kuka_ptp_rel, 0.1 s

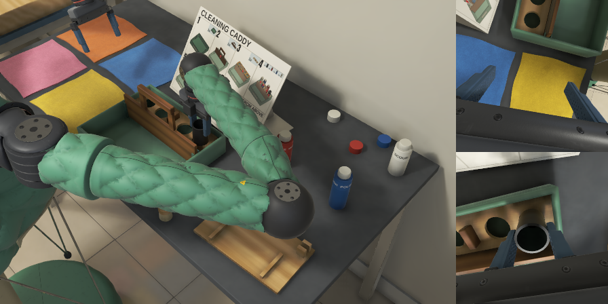R joints 89 80 -90 138 88 -89 72, 507 -370 911, 0 0 -100, -24 -97 0, 46. L joints 84 44 -72 125 103 -82 -21, 584 37 1025, -9 -39 -92, -98 22 0, 110. Torso joints 581. Base. Camera -372 -985 1929, 59 35 -72, 51 -86 0

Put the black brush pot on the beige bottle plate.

R: PTP_REL {A1 -0.39, A2 -0.05, A3 -0.16, A4 0.06, A5 -0.45, A6 0.31, A7 0.12}
R: GRIP(36.4)
